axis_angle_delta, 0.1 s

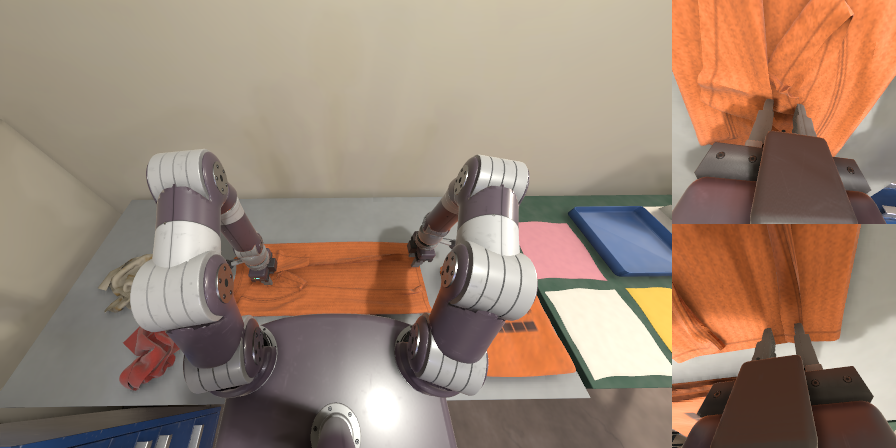R 387 -290 823, 0 0 -100, 100 2 0, 30. L 318 232 833, 1 0 -100, -100 -1 -1, 30. Base. Head 0 54. Camera 15 0 1570, 58 0 -81, 0 -100 0

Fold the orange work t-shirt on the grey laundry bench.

right position: -2.5 0.0 0.0; rotation: -0.62 0.68 -0.39 0.1
left position: -0.9 0.0 0.2; rotation: 0.12 0.99 0.09 0.1
base: 0.0 0.0 0.0
